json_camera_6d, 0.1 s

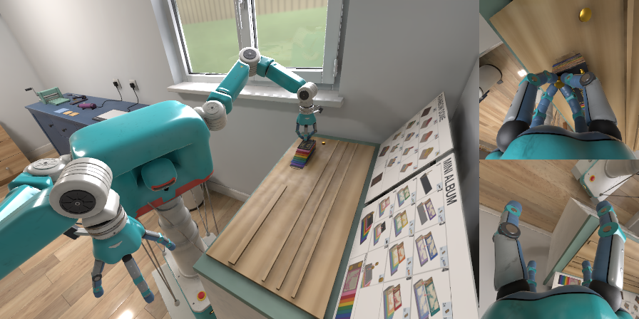R -205 216 452, 12 82 56, 79 -41 45, 126, tips 0 -73 123, 72 0 123, 0 72 123, -72 0 123. L 311 -107 1063, 13 82 56, 97 3 -26, 11, tips 0 13 122, 12 0 122, 0 -12 122, -12 0 122. Base. Camera 611, -13 -82 -56
{"right": {"position": [-0.205, 0.216, 0.452], "rotation": [-0.597, -0.389, 0.701, 0.794, -0.414, 0.446], "gripper": 0.126, "thumb": [0.000, -0.073, 0.123], "index": [0.072, 0.000, 0.123], "middle": [0.000, 0.072, 0.123], "ring": [-0.072, 0.000, 0.123]}, "left": {"position": [0.311, -0.107, 1.063], "rotation": [0.229, -0.575, 0.785, 0.965, 0.029, -0.260], "gripper": 0.011, "thumb": [0.000, 0.013, 0.122], "index": [0.012, 0.000, 0.122], "middle": [0.000, -0.012, 0.122], "ring": [-0.012, 0.000, 0.122]}, "base": [0.000, 0.000, 0.000]}

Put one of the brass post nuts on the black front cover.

{"right": {"position": [-0.205, 0.216, 0.452], "rotation": [-0.597, -0.389, 0.701, 0.794, -0.413, 0.446], "gripper": 0.126, "thumb": [0.000, -0.073, 0.123], "index": [0.072, 0.000, 0.123], "middle": [0.000, 0.072, 0.123], "ring": [-0.072, 0.000, 0.123]}, "left": {"position": [0.311, -0.106, 1.063], "rotation": [0.227, -0.576, 0.785, 0.966, 0.027, -0.259], "gripper": 0.015, "thumb": [0.000, 0.015, 0.122], "index": [0.014, 0.000, 0.122], "middle": [0.000, -0.014, 0.122], "ring": [-0.014, 0.000, 0.122]}, "base": [0.000, 0.000, 0.000]}
